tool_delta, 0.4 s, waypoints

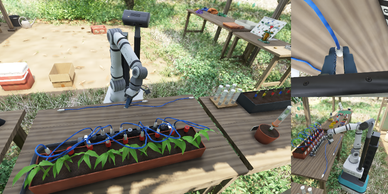R -71 642 680, -30 93 -23, -34 -33 -88, 12. Base. Camera 726, 4 64 77, 100 -6 0

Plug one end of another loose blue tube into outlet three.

R548525480500530543488 B500500500
